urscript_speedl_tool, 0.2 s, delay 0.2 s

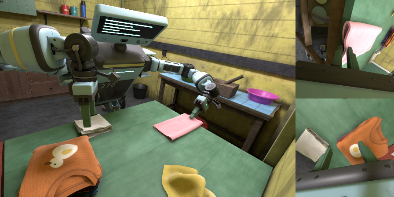R -155 262 393, 7 100 -6, 18 -7 -98, 69. L 309 406 714, -55 70 -46, -54 -71 -45, 13. Base. Camera 1203, 5 41 91, 99 -12 0

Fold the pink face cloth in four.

speedl(in_tool([0.000, 0.000, 0.000, 0.00, 0.00, 0.00]), a=5) # right
rq_move(95) # right
speedl(in_tool([0.001, 0.005, 0.001, 0.00, 0.00, 0.00]), a=5) # left
rq_move(229) # left
set_base([0.000, 0.000, 0.00])
